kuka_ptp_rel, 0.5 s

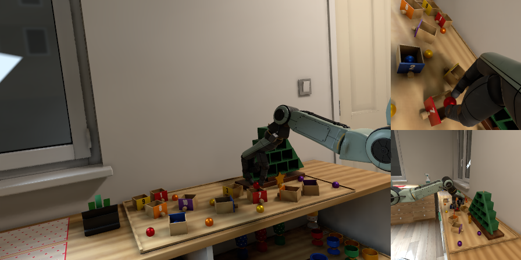R joints -3 14 94 16 -74 -25, 647 101 82, 0 0 -100, 88 48 0, 7, tips 20 37 149, 21 73 150, 8 53 83, -13 50 73. Torso joints 695. Base. Camera -176 652 391, 92 -37 -10, -38 -92 -10

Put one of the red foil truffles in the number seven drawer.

PTP_REL {A1 -0.09, A2 -0.05, A3 -1.85, A4 0.10, A5 1.84, A6 -0.45}
GRIP(0.0)
